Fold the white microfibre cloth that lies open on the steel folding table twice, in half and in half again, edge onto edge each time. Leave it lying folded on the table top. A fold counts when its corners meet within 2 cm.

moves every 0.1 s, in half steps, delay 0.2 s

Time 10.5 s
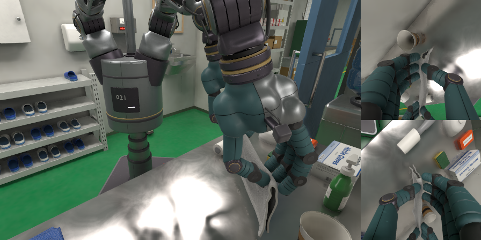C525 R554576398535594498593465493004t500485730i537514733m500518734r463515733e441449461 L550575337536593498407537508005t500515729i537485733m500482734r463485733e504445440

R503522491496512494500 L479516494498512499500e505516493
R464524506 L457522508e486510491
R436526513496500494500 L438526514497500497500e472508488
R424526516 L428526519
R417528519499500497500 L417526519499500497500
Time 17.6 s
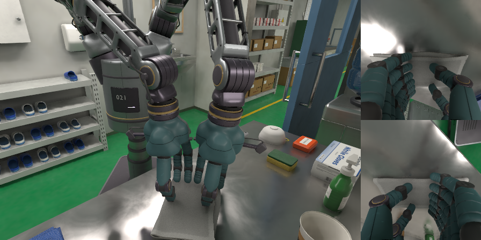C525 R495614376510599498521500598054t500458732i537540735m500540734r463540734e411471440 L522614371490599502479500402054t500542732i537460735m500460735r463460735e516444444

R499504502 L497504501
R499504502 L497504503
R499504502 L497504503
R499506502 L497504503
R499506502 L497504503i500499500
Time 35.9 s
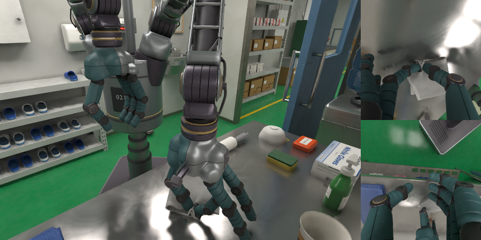C525 R448573407500600500570500571049t500460732i537538734m500537734r463537734e389413467 L511616356500600500411500546005t500520730i537356722m500487731r463357722e520455440

Li500510505r500511506
Lm500513495r500511505
Li500507503
Li500506503
Lr500501501
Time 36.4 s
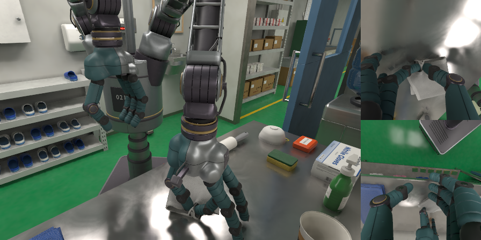C525 R448573407500600500570500571049t500460732i537538734m500537734r463537734e389413467 L511616356500600500411500546004t500519730i537370730m500487732r463373731e520455440

L499490502t500493498i500503501m500510496
L499478502t500494498m500509497
L499458504t500495499m500508498
L496430505m500507498
L494404504
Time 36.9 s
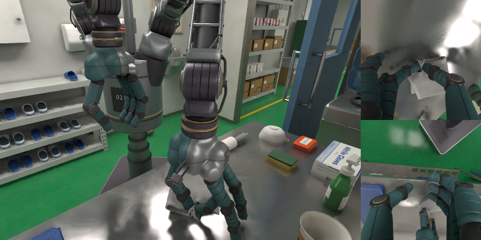C525 R448573407500600500570500571049t500460732i537538734m500537734r463537734e389413467 L511613356500600500411500546005t500520730i537376732m500487732r463375732e519452441

L492390510
L489386513
L488386515e503450533
L488388517
L488388517m500506498
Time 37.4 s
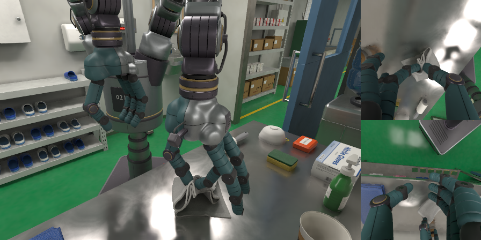C525 R448573407500600500570500571049t500460732i537538734m500537734r463537734e389413467 L510587358500600498411501546005t500520731i537376732m500487733r463376732e519433452

L484386515
L478386513
L476388508
L473388505
L470390502e489482513
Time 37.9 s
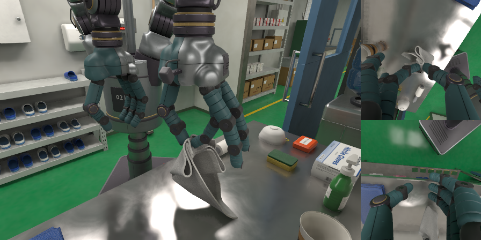C525 R448573407500600500570500571049t500460732i537538734m500537734r463537734e388413467 L506558362500600498411501546005t500519731i537376732m500486733r463376732e517418463

L465390498
L460392494
L451396489
L441402485
L430412481
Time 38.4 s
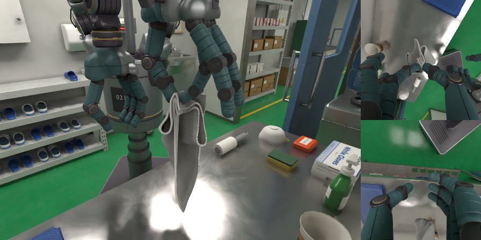C525 R448573407500600500570500571049t500460732i537538734m500537734r463537734e389413467 L499532361500600499411501546005t500519731i537376732m500486733r463376732e514412468

L421426476
L416442472
L424456475
L441468481
L461478490
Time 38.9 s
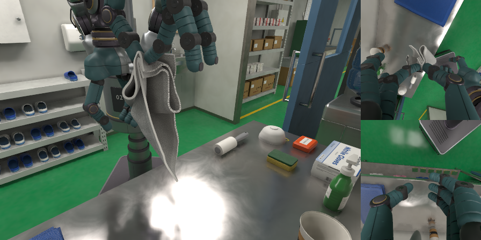C525 R448573407500600500570500571049t500460732i537538734m500537734r463537734e389413467 L480511355500600500411500546005t500519731i537376732m500486733r463376732e503411465

hold
hold
R499496502 L499496502
hold
L495496502
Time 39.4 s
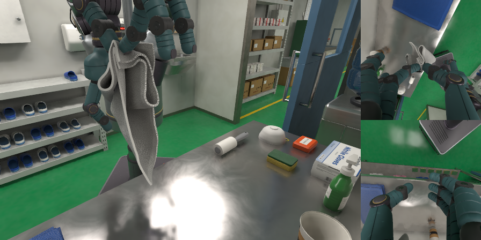C525 R448573407500600500570500571049t500460732i537538734m500537734r463537734e389413467 L472507352501600500411501546005t500519731i537376732m500486733r463376732e498413461

hold
hold
hold
hold
hold
